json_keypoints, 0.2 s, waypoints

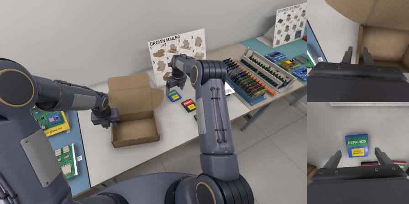R 640 -256 856, -1 0 -100, 33 -94 0, 96. L 435 132 897, 8 -1 -100, 1 -100 1, 30. Base. Head -10 52. Camera 48 -14 1544, 61 -11 -79, -17 -98 0
{"right": {"points": [641.3, -255.9, 976.0, 621.0, -201.1, 856.1, 659.7, -311.0, 855.9]}, "left": {"points": [425.5, 133.4, 1016.7, 435.6, 107.2, 897.3, 435.0, 157.6, 896.8]}, "base": [0.0, 0.0, 0.000], "head": [-0.175, 0.906]}

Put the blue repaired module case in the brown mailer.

{"right": {"points": [641.1, -254.2, 946.1, 621.0, -199.4, 826.2, 660.2, -309.1, 826.1]}, "left": {"points": [430.7, 153.3, 1051.1, 434.8, 111.9, 934.1, 423.2, 175.1, 929.0]}, "base": [0.0, -0.1, -0.001], "head": [-0.177, 0.907]}
